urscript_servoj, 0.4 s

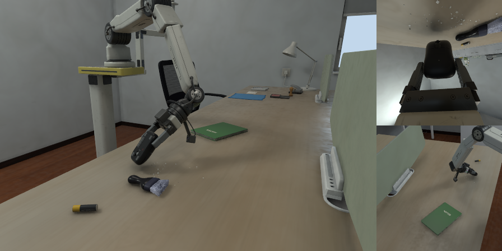R joints 23 72 79 -65 62 -33, 494 -329 834, -41 -69 -59, 86 -51 0, 63. Camera 885 -887 1071, -42 86 -28, 90 44 1
servoj([0.4056, 1.2525, 1.3802, -1.1284, 1.0852, -0.5750])
rq_move(19)

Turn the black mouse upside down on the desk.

servoj([0.3452, 1.3182, 1.3099, -1.0817, 1.1181, -0.5645])
rq_move(23)
